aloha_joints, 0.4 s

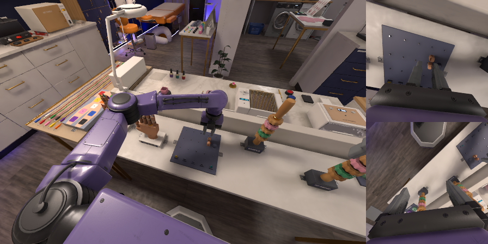R joints 168 69 57 117 66 155 -167, 320 -300 395, 0 0 -100, 50 87 0, 94. L joints 89 20 87 84 -56 -106 -76, 524 32 89, -1 0 -100, 11 -99 -1, 27. Torso joints 686. Base. Camera 123 25 618, 61 22 -76, 34 -94 0
[1.557, 0.351, 1.523, 1.466, -0.984, -1.848, -1.327, 0.29, 2.933, 1.206, 0.998, 2.035, 1.149, 2.707, -2.911, 1.00, 0.686, 0.000, 0.000, 0.000]

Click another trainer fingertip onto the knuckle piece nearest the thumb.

[1.476, 0.300, 1.545, 1.409, -1.081, -1.817, -1.413, 0.29, 2.926, 1.216, 1.000, 2.045, 1.150, 2.699, -2.901, 1.00, 0.689, 0.000, 0.000, 0.000]
